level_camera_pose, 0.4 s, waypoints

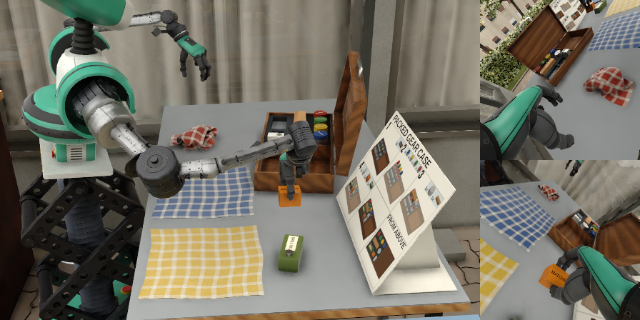R 102 766 1304, 1 100 1, -8 -1 100, 33, tips 15 22 124, 23 70 125, 6 70 125, -10 42 57, -22 42 51. L -186 703 2027, 0 100 -1, -85 0 52, 70, tips 15 -4 124, 24 -89 126, 7 -89 125, -10 -40 66, -22 -39 59. Base. Camera 1702, -1 46 89, 100 3 0
R526691576501600501492499600033t500500500i500500500m500500500r500500500l500500500 L453676757500600499415500552070t500500500i500500500m500500500r500500500l500500500 B500500500

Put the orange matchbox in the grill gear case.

R524684590501600501513499599018t501516496i499491498m499491497r500502499
